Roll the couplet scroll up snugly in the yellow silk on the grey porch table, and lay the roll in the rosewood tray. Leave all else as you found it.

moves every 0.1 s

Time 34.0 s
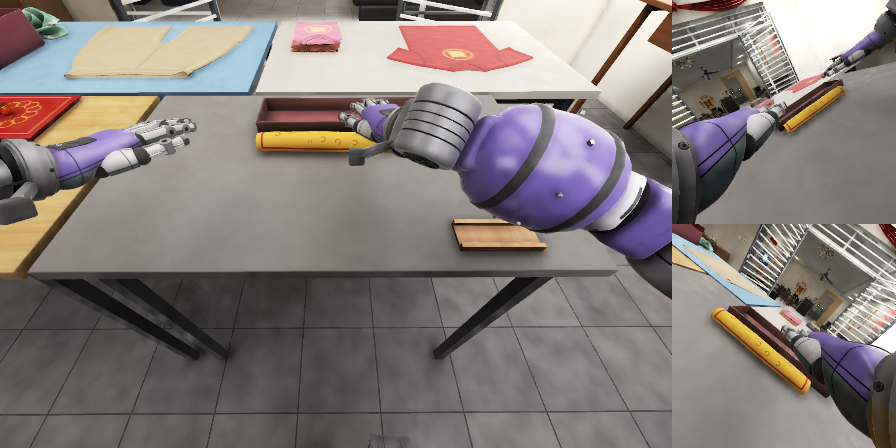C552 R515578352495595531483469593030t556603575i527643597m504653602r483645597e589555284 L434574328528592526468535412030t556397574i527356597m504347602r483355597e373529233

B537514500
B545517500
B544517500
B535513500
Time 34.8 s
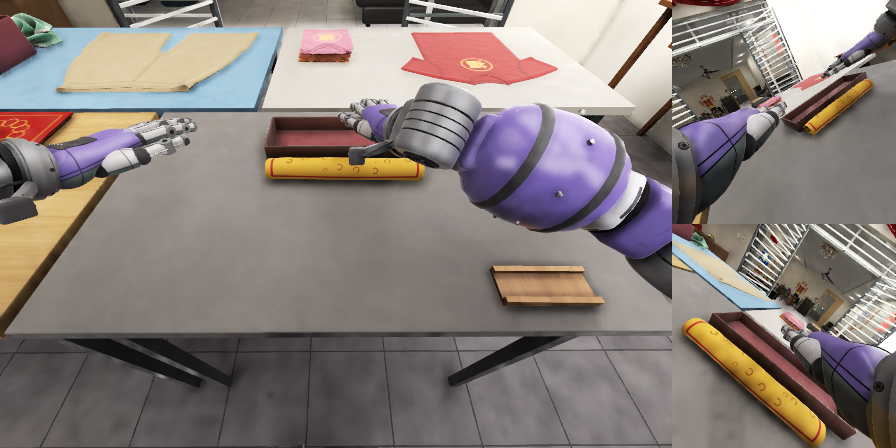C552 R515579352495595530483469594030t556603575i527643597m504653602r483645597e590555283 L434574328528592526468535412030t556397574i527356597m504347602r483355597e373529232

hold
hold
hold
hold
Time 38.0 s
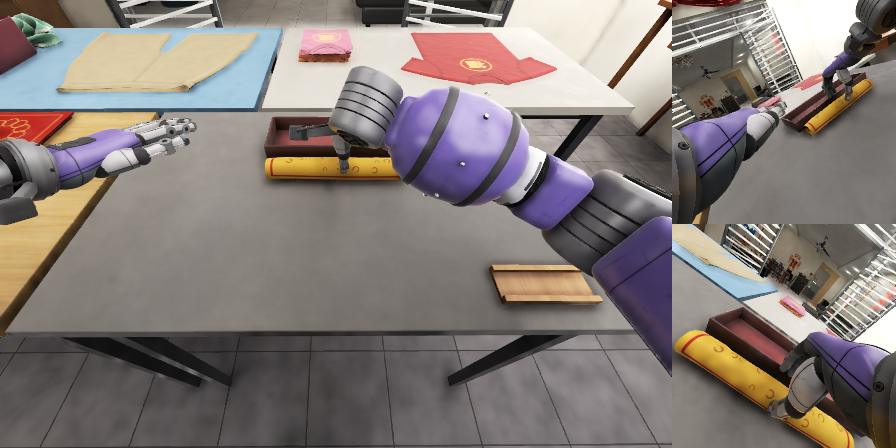C552 R503584359499598520498480598047t515516625i521578626m504578626r488578622e571556292 L434574328528592526468535412030t556397574i527356597m504347602r483355597e373529232

R498513503499501500500
R499515502
R500514502
R500511501
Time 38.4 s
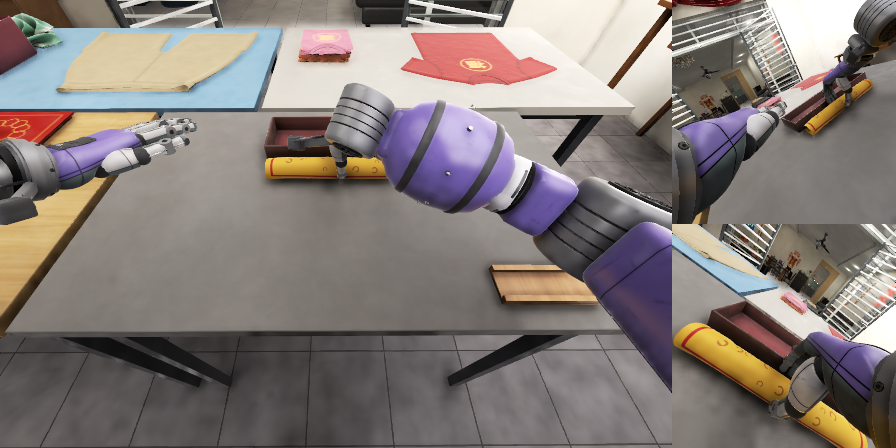C552 R502589361499598520499480598046t515516625i521578626m504576625r488578622e570558292 L434574328528592526468535412030t556397574i527356597m504347602r483355597e373529232

hold
Rm500502500
hold
hold
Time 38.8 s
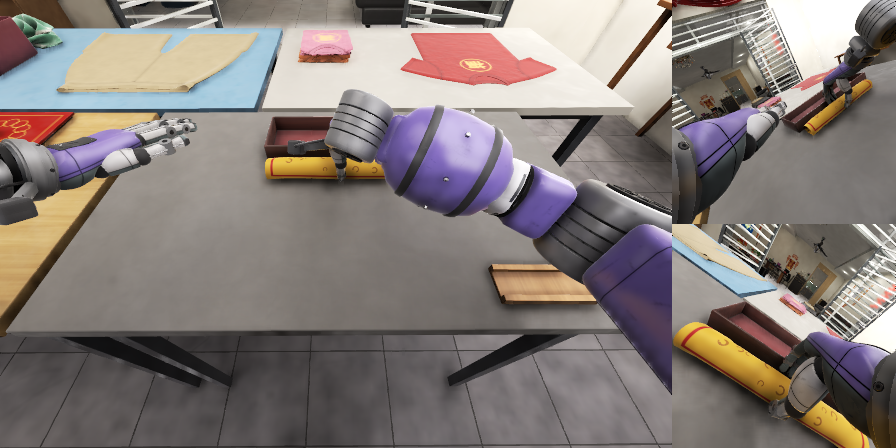C552 R502589361499598521499479598047t515515625i521578626m504577624r488578622e570558292 L434574328528592526468535412030t556397574i527356597m504347602r483355597e373529232

Rt500506500i500494500m500496501r500494500
Rt500511500i500488500m500490501r500489500
Rt500512500i500488500r500488500
Rt500506499i500493499m501489500r500495500
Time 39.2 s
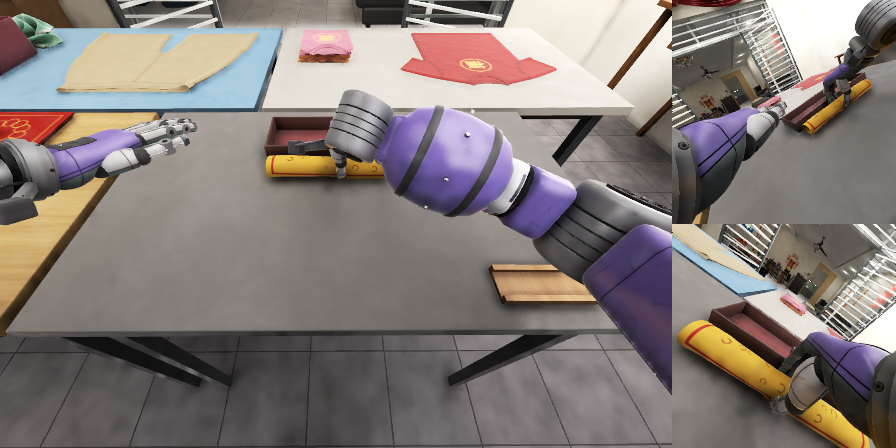C552 R502589361499598521499479598036t515520625i521572626m504571626r488569622e570558292 L434574328528592526468535412030t556397574i527356597m504347602r483355597e373529232

Rt500506499i500493499m501500500r500495500
Rt501514497i500489498m500498499r500495500
Rt501521495i500486497m500496498
Rt501522495i500485496r500496499
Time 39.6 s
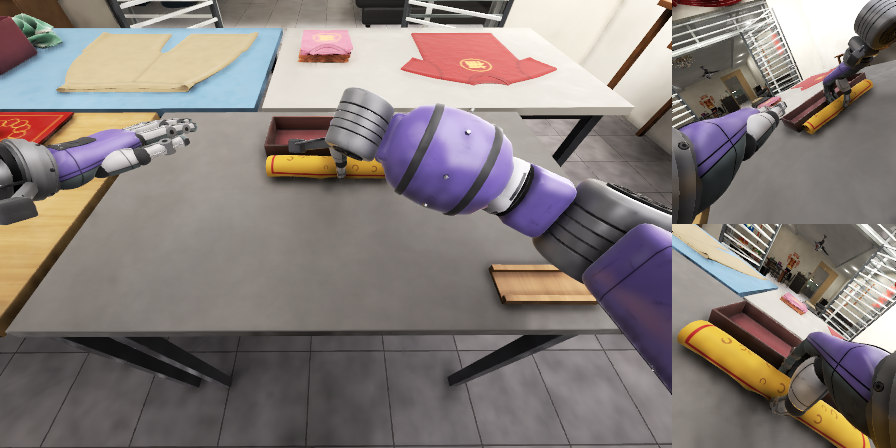C552 R502589361499598520499480598036t515520625i521571626m504571625r487568623e570558292 L434574328528592526468535412030t556397574i527356597m504347602r483355597e373529232

Rr500495498
hold
Rr500496499
Rr500497499
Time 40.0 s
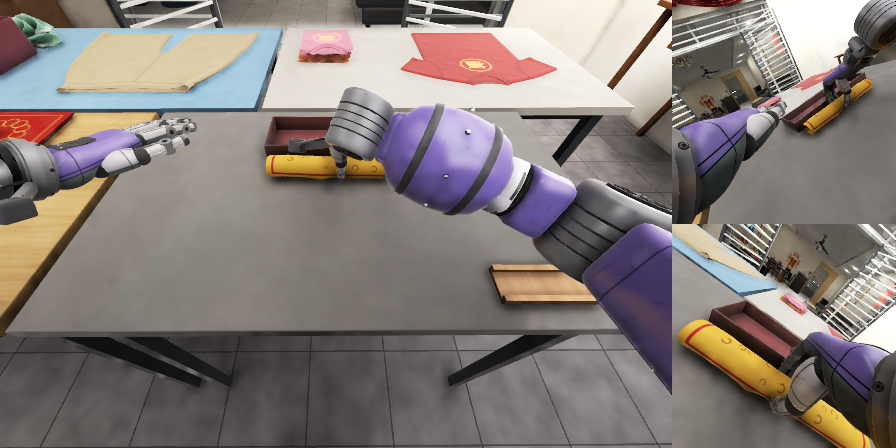C552 R502589361499598520499480598036t515520625i521571626m504570625r487568622e570558292 L434574328528592526468535412030t556397574i527356597m504347602r483355597e373529232

hold
R500507499499500499500
Rr500498499
hold
hold
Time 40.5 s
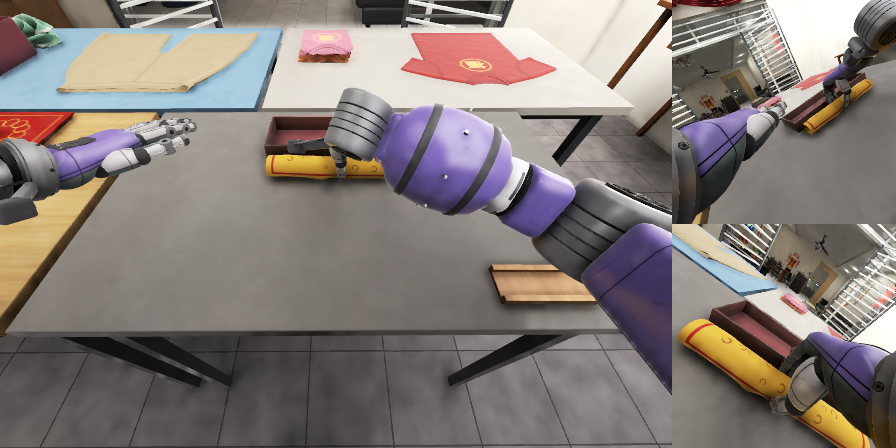C552 R502589361500598520499480598036t515520625i521571626m504570625r487568621e569558292 L434574328528592526468535412030t556397574i527356597m504347602r483355597e373529232

hold
hold
Rr500499500
hold
hold
Rr500498500
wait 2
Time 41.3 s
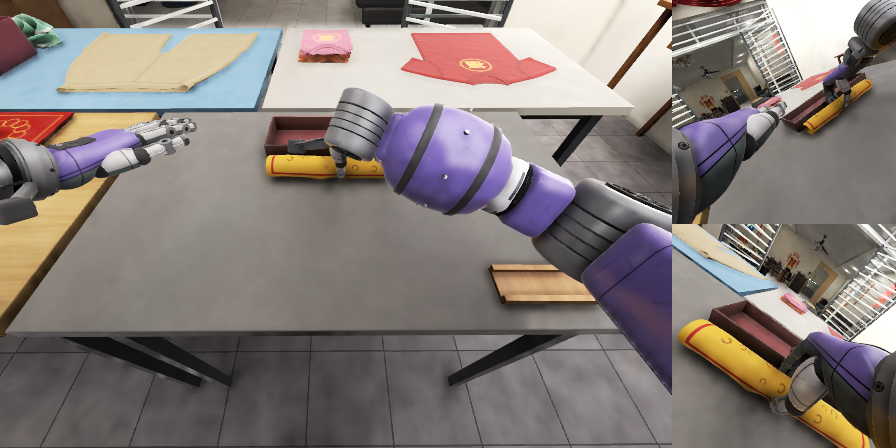C552 R502589361500598520499480598035t515520625i521571626m504571625r487569621e570558292 L434574328528592526468535412030t556397574i527356597m504347602r483355597e373529232

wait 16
Rt501519496i500487497m500497499
R501507498t500511498i500494499m500499500r500502500
Rt500502499i500501499m500502500r500505500
Rt500499499i500502499m500503500r500505500
R500506499t500498500r500504500
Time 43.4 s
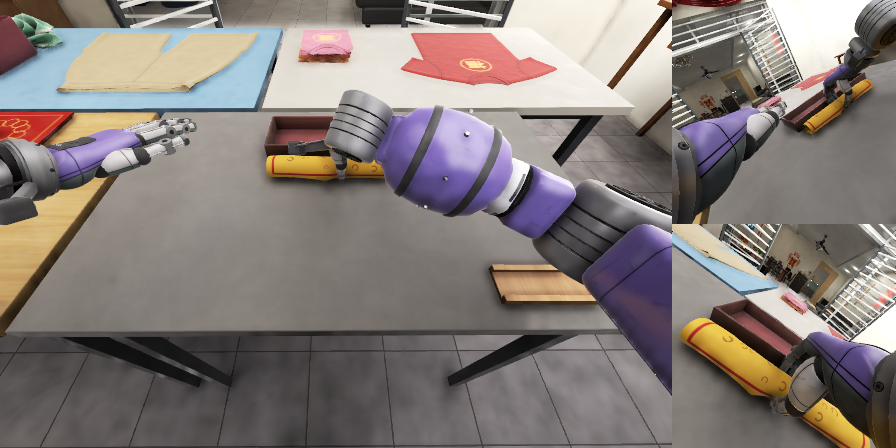C552 R502590360500598520499480598037t515521624i521574625m504573625r487573622e570558292 L434574328528592526468535412030t556397574i527356597m504347602r483355597e373529232

Ri500501500
hold
Ri500500501
Ri500499500
Ri500499500
Rt500501500i500498500m500499500r500499500
Rt500505500i500495500m500494500r500495500
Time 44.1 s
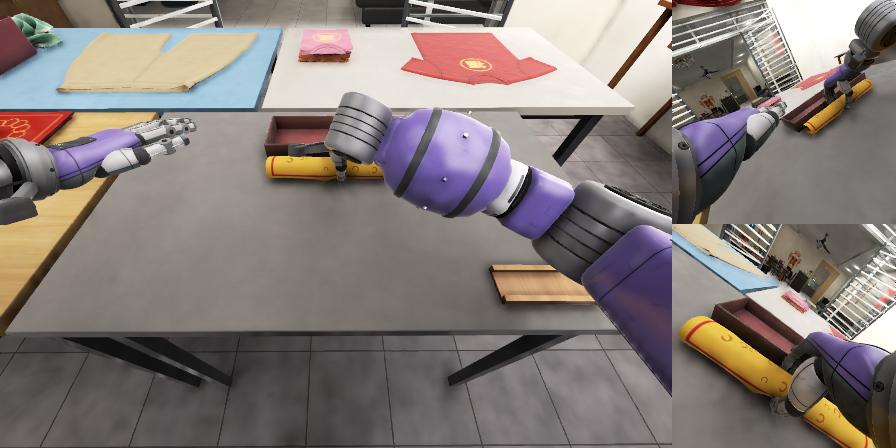C552 R502591360500598519499481598039t515520624i521573626m504573625r487574622e570558292 L434574328528592526468535412030t556397574i527356597m504347602r483355597e373529232

Ri500494500m500495500
Rt500505500i500493500m500495500r500495500
Rt500501500i500493500m500494500r500495500
Ri500497499r500495500
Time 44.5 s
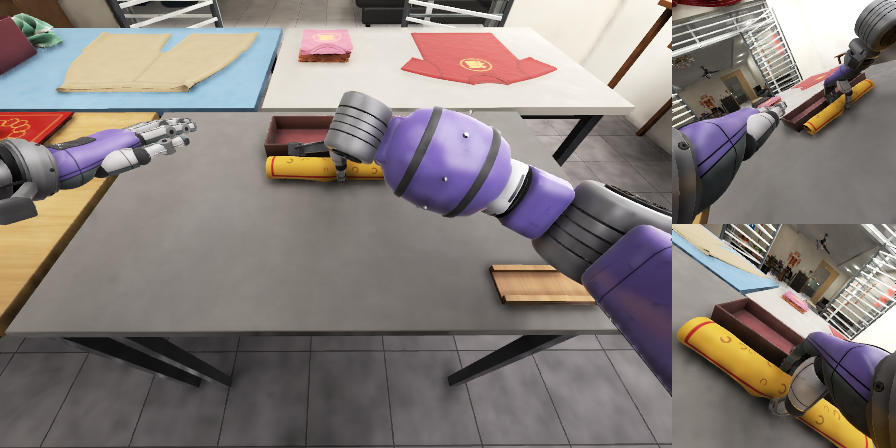C552 R502591360500598519499481598037t515517625i521570626m504570626r487569622e570558292 L434574328528592526468535412030t556397574i527356597m504347602r483355597e373529232

Rt500504499i500495499m500499499r500494500
Rt500512498i500492498m500498499r500494500
Rt501519496i499489497m501496498
Rt501523495i499487496m501495498r501495498
Rr501494498
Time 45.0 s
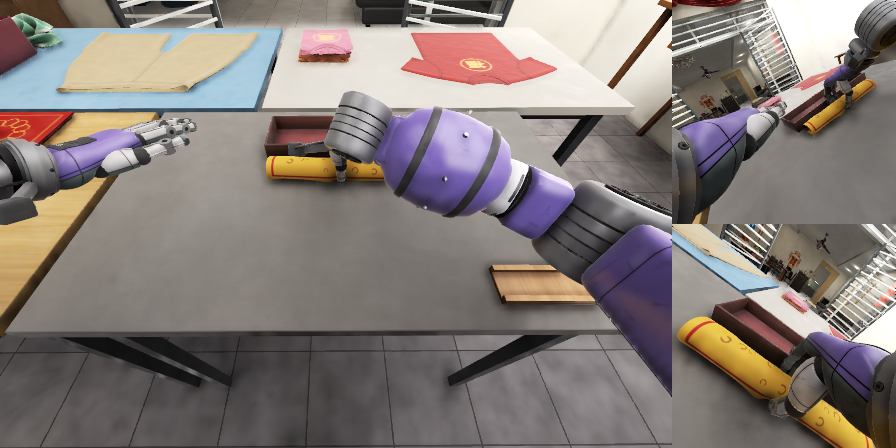C552 R502591360500598519499481598037t516517625i521569626m504569625r487567623e570558292 L434574328528592526468535412030t556397574i527356597m504347602r483355597e373529232

Ri500487497
Rr500496499
hold
hold
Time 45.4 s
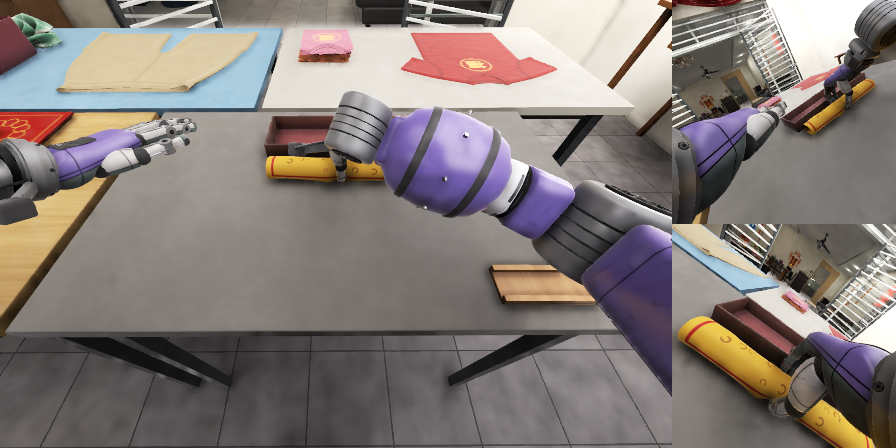C552 R502591360500598519499481598037t516517625i521569626m504569625r487567622e570558292 L434574328528592526468535412030t556397574i527356597m504347602r483355597e373529232

R500493500m500495499
R500483500
R500472501
R501465503
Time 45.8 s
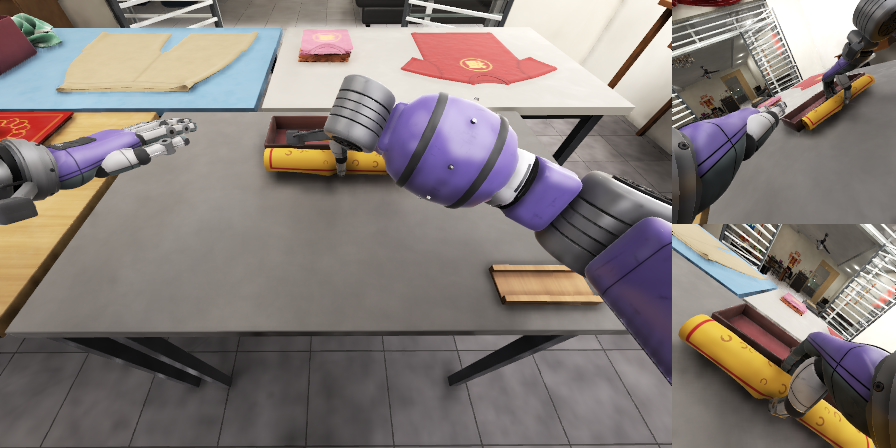C552 R502584360500598519499481598037t516517625i521569626m504569625r487567622e570555293 L434574328528592526468535412030t556397574i527356597m504347602r483355597e373529232

R505468514499499500500
R510476526497499500500e495485506
R514486536497498500500
R516495541497498500500
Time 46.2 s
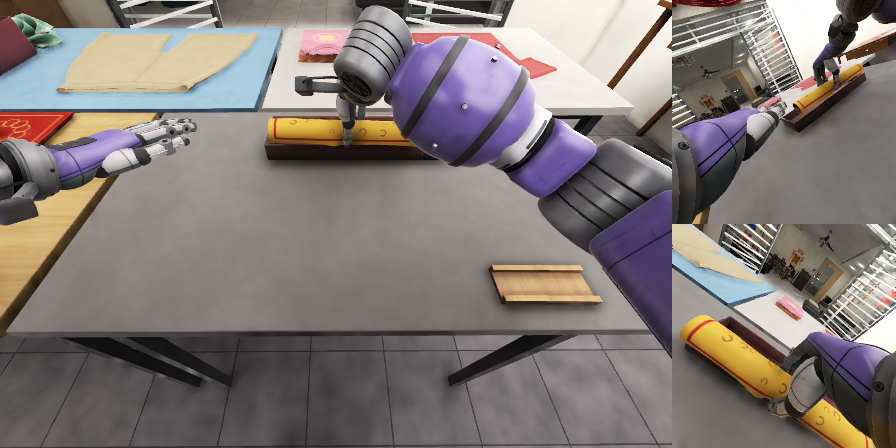C552 R506574370500599516497484599037t516517625i521569626m504569625r487567622e568548296 L434574328528592526468535412030t556397574i527356597m504347602r483355597e373529232

R516500541497498500500
R514500538497498500500
R511499530498498500500
R507499520499499500500
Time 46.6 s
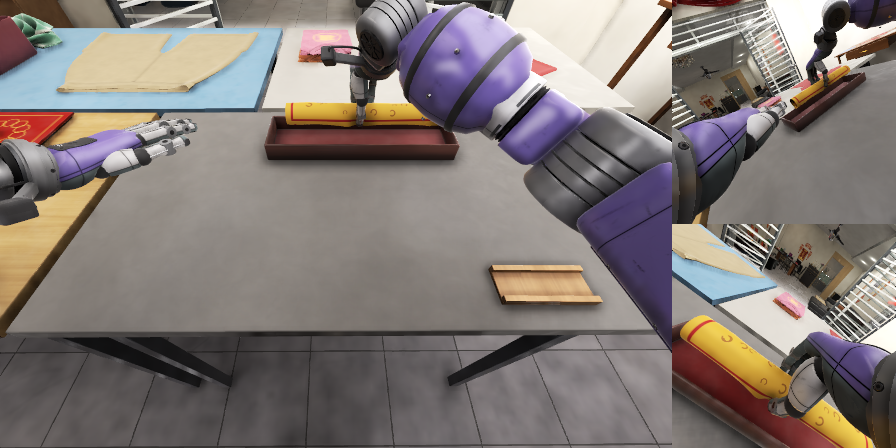C552 R512574384499599511494489599037t516517625i521569626m504569625r487567622e562543299 L434574328528592526468535412030t556397574i527356597m504347602r483355597e373529232

R504499510
hold
hold
hold
hold
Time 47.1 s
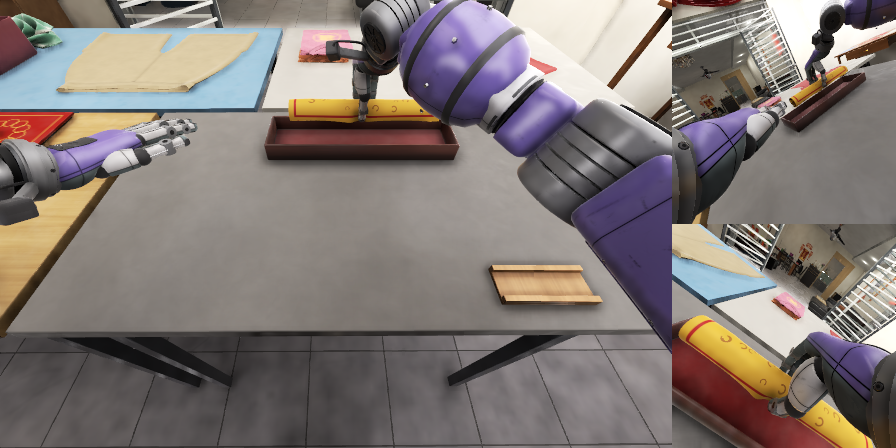C552 R513574388499599510494490599037t516517625i521569626m504569625r487567622e560542299 L434574328528592526468535412030t556397574i527356597m504347602r483355597e373529232

hold
R500508500
R500516499
R500523499
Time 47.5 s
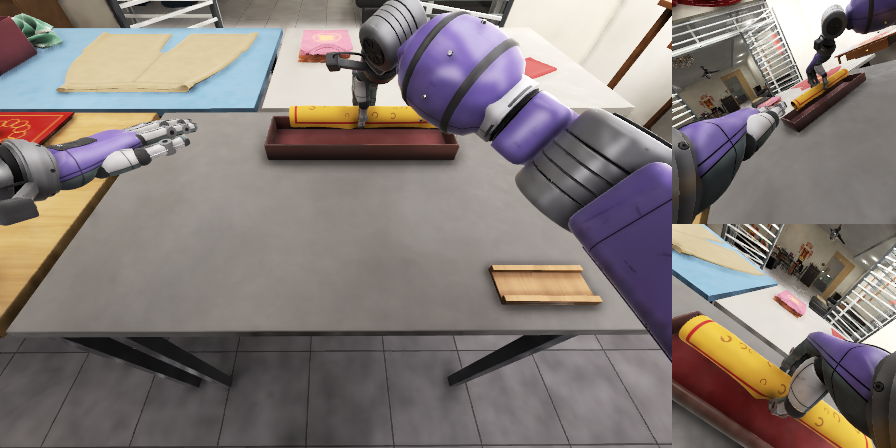C552 R513579388499599510494490599037t516517625i521569626m504569625r487567622e560543299 L434574328528592526468535412030t556397574i527356597m504347602r483355597e373529232

R499524498
R499522497500501500500
R500516497
R500513496
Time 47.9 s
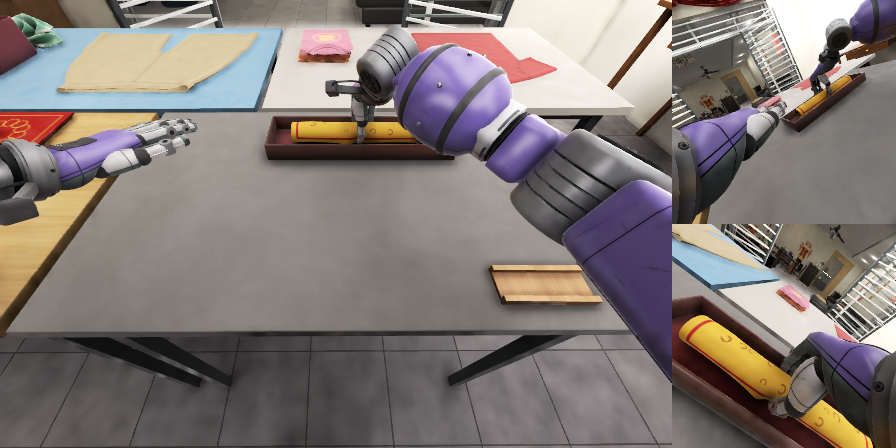C552 R513587387499599511495489599037t516517625i521569626m504569625r487567622e561548298 L434574328528592526468535412030t556397574i527356597m504347602r483355597e373529232

R500510495
R500505497
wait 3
Rt500520496i499489497m500496498r501497499
Rt499512498i499496498m500501499r501502499
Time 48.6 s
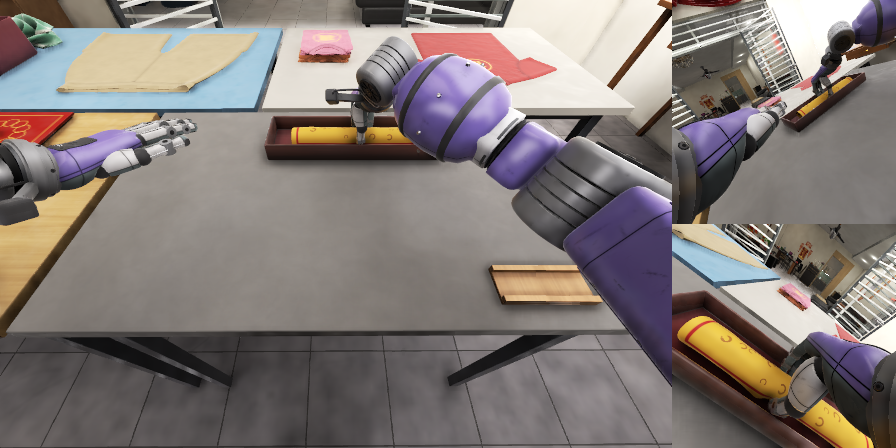C552 R513589386499599511495489599037t516517625i521569626m504569625r487567622e562549297 L434574328528592526468535412030t556397574i527356597m504347602r483355597e373529232

Rt499502500i500505500m500507500r500508499
Rt499499500i500507500m500508500r500510499
Rt499497500i500507500m500507500r500508500
Ri500504500m500503500
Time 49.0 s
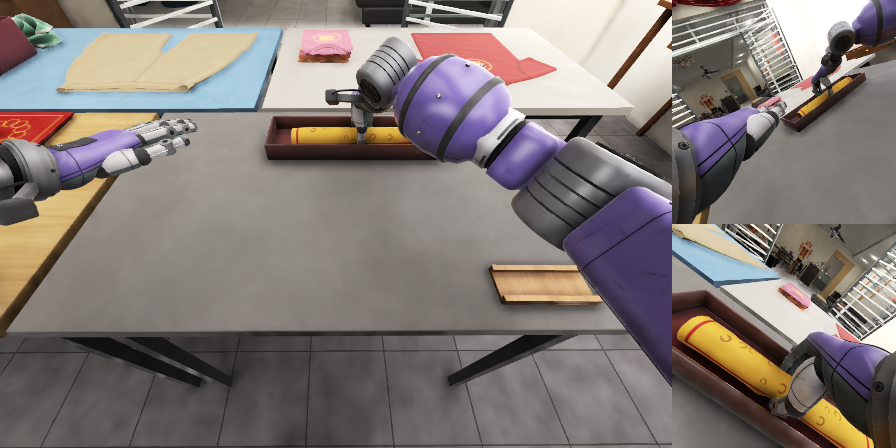C552 R513590386499599511495489599044t515518625i521576626m504577625r487577621e562549297 L434574328528592526468535412030t556397574i527356597m504347602r483355597e373529232

hold
R500500500
Ri500499500
hold
R500496500t500498500
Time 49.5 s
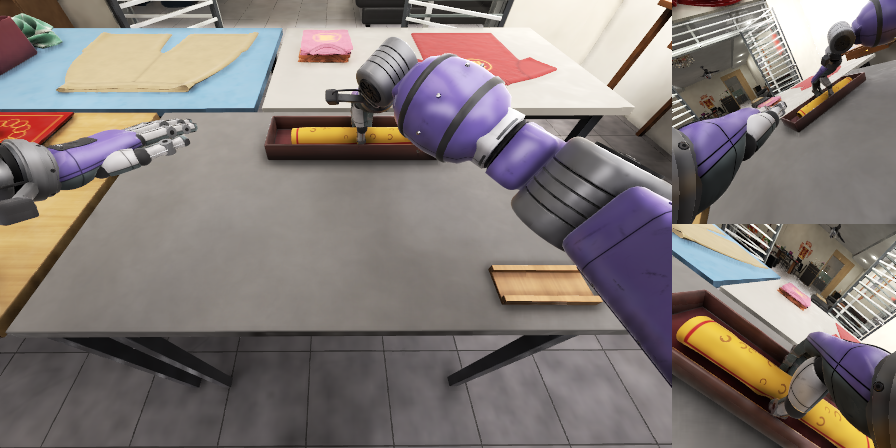C552 R513589386499599510495490599045t515517624i521577626m504578625r488578622e561549297 L434574328528592526468535412030t556397574i527356597m504347602r483355597e373529232

R500488500
R500477499e501493502
R501466498e503488503
R504464490t500501500e511488501
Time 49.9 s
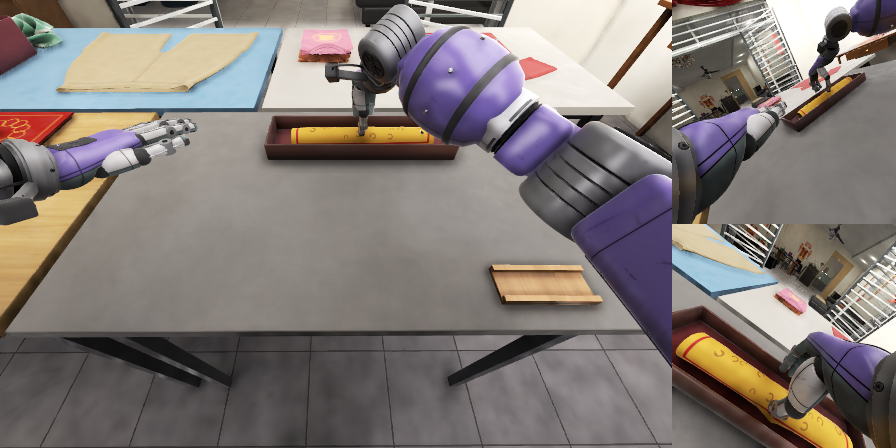C552 R513578385499599511495489599047t515516624i521577626m504578625r488578622e562546298 L434574328528592526468535412030t556397574i527356597m504347602r483355597e373529232

R509469477
R513477467
R514485464
R511490468
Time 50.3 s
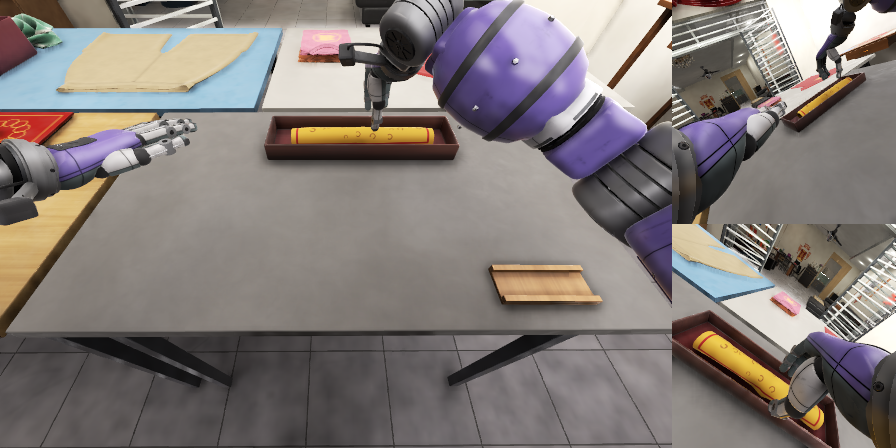C552 R518570373499599511495489599046t515516624i521577626m504578625r488578622e574544295 L434574328528592526468535412030t556397574i527356597m504347602r483355597e373529232

R508493476
R505496486
hold
R500500499
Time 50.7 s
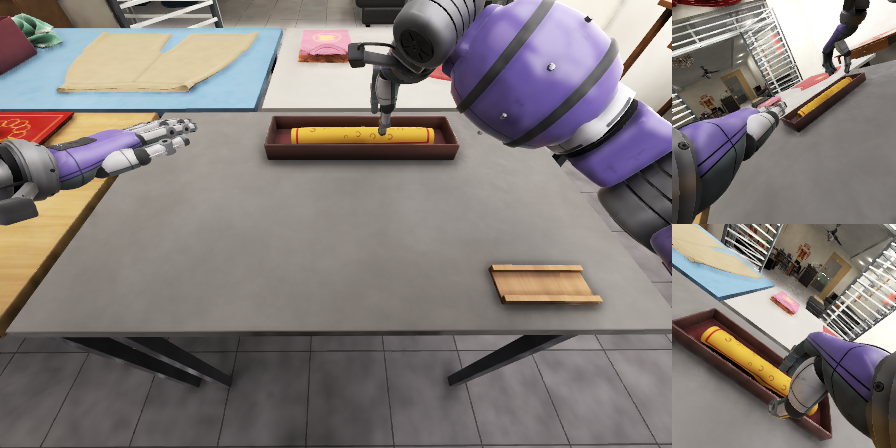C552 R520567366499599511495489599046t515516624i521577626m504578625r488578622e580545292 L434574328528592526468535412030t556397574i527356597m504347602r483355597e373529232

hold
hold
hold
hold
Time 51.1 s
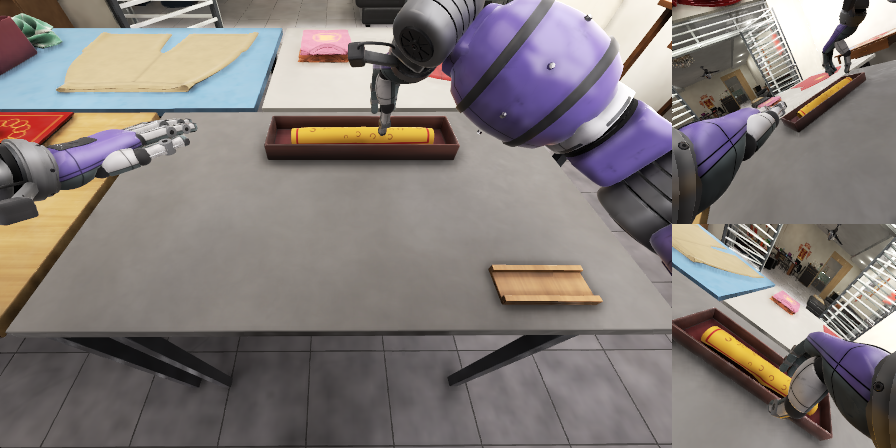C552 R520567366499599511495489599046t515516624i521577626m504578625r488578622e580544293 L434574328528592526468535412030t556397574i527356597m504347602r483355597e373529232

hold
hold
hold
hold
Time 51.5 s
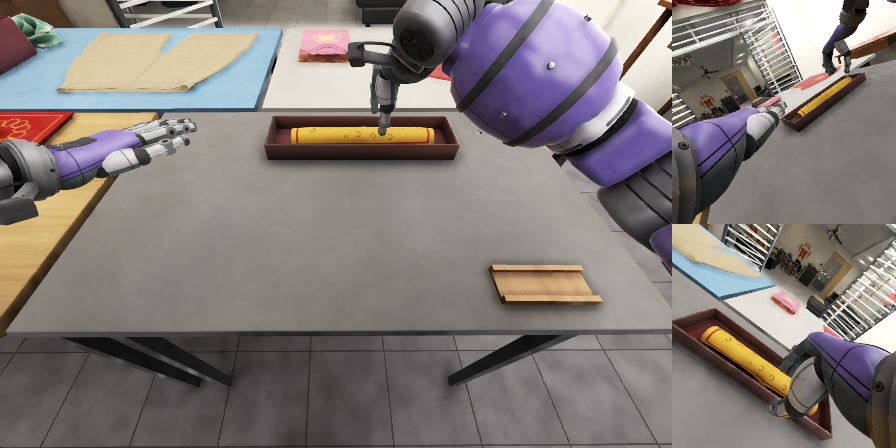C552 R520567366499599511495489599046t515516624i521577626m504578625r488578622e580544293 L434574328528592526468535412030t556397574i527356597m504347602r483355597e373529232

done
